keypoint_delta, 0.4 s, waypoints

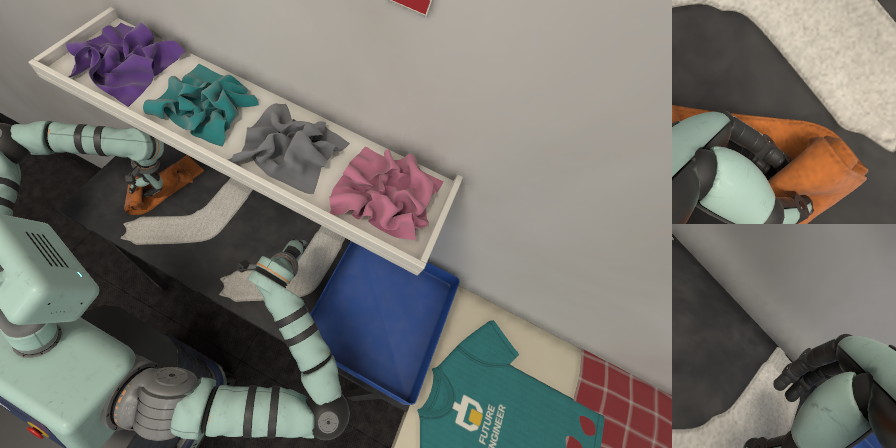R -11 875 337, 3 100 8, 46 -8 88, 43, tips 13 12 104, 18 67 105, 3 68 105. L -459 929 540, -77 62 -17, -60 -79 -14, 10, tips 13 -27 104, 17 -48 105, 3 -51 105. Base. Camera 1776, 10 89 45, 99 -12 0

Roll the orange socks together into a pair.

R500500500498500496502500504t500500500i500500500 L467505491504506509491490505t500497499i501502499m500500500 B500500500
